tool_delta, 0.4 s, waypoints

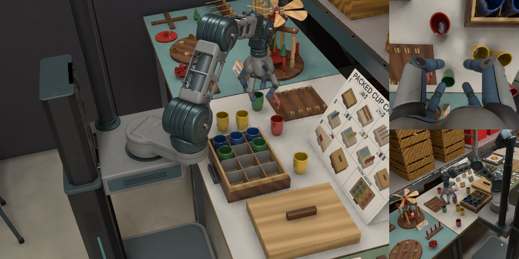R 160 1018 1464, -1 100 -1, -87 -1 50, 65, tips 0 -42 158, 41 0 158, 0 42 158, -42 0 158. Base. Camera 1142, -5 63 78, 100 7 0

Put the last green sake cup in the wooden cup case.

R447525521501499500499t500500500i500500500m500500500r499500500 B500500500
